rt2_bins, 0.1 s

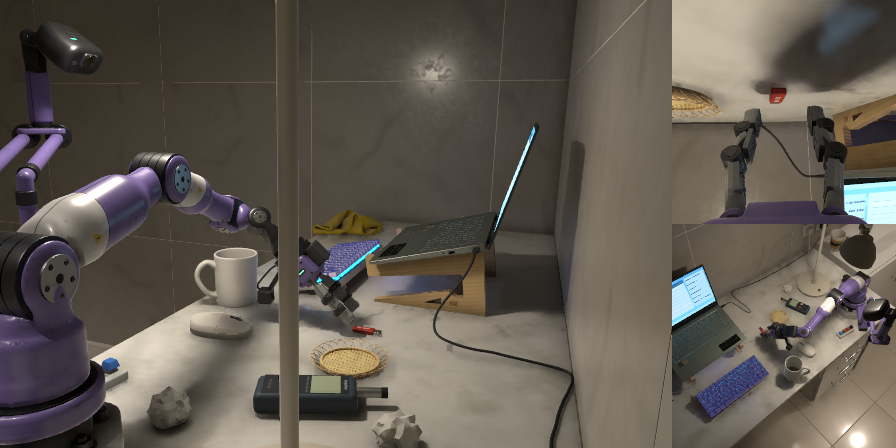R 432 211 36, 60 -43 -68, 58 82 0, 42. Camera 63 -537 356, 41 89 -21, 91 -42 1

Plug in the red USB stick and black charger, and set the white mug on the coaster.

0 132 123 131 128 128 128 162
